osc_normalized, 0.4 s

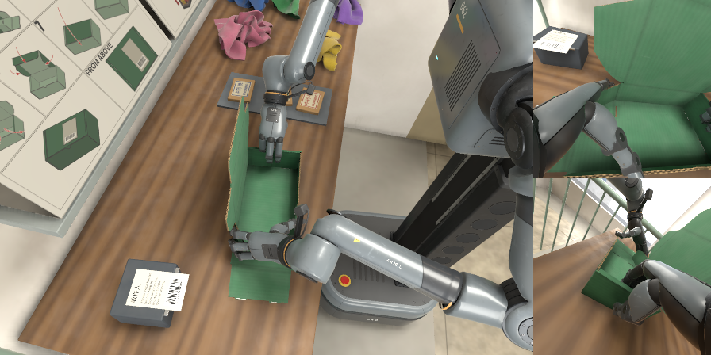R 453 -17 52, -1 16 -99, 7 99 16, 19, tips 17 31 122, 25 67 124, 6 67 124, -13 42 65. L 452 210 49, -1 -73 -69, -94 -22 25, 96, tips 17 37 106, 32 -129 107, 6 -131 107, -20 -130 104. Base. Camera 424 581 808, 5 -56 -83, -99 -11 2

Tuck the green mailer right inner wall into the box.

[0.005, 0.023, 0.004, 0.008, -0.004, -0.002, 0.86, 0.000, 0.020, 0.000, -0.002, -0.021, 0.003, 0.000, -0.015, -0.001, -0.001, 0.007, -0.022, -0.002, 0.004, 0.000, 0.000, 0.000, 0.000, -1.00, 0.002, -0.006, 0.000, 0.000, 0.000, 0.000, 0.000, 0.000, 0.000, 0.000, 0.000, -0.008, 0.000, 0.000, -0.001]
